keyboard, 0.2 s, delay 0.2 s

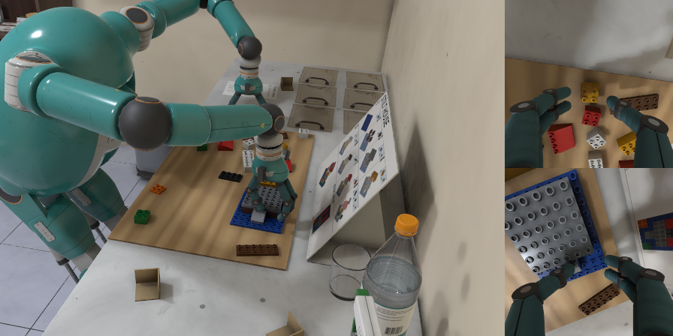R 76 687 928, 9 99 -5, 86 -11 -50, 43, tips 0 -29 144, 12 30 147, -12 31 147. L 13 684 1427, 0 100 1, 99 0 -11, 51, tips 0 35 146, 12 -34 146, -12 -34 146. Base. Camera 739, 2 52 85, 100 -4 0

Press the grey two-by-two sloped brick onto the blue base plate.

R> d1 f1 z4 thumb 0 -1 1
